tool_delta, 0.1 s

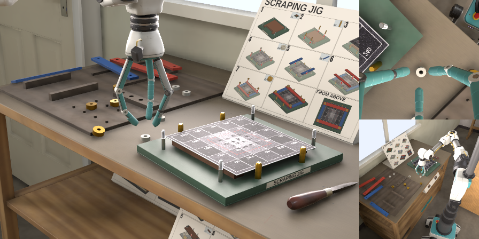R -74 455 1190, 0 100 0, -79 0 62, 38, tips 0 -25 200, 22 13 200, -22 12 200. Base. Camera 508, 0 36 93, 100 0 0

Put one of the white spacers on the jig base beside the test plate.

R498506523500500500501t500500500i500500500m500500500 B500500500
